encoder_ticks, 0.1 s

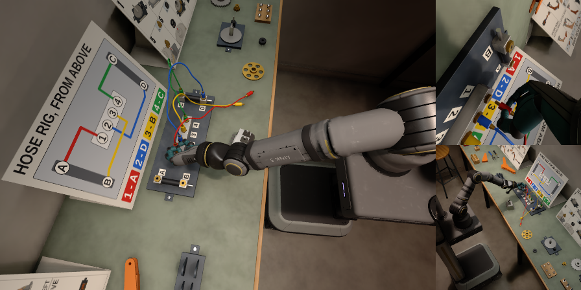R joints -27 49 -18 91 -133 25 86, 677 36 897, 53 -71 -46, 79 61 -4, 2, tips 16 28 90, 15 48 92, 5 38 53. Torso joints 532. Base. Camera 538 267 1476, 2 -38 -92, -100 -9 1
1743,2604,1839,3079,534,2334,3025,2,16,28,90,15,48,92,5,38,53,532,0,0,2048

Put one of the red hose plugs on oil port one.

1717,2626,1811,3062,591,2322,2963,0,16,33,88,16,42,89,5,38,53,532,0,0,2048
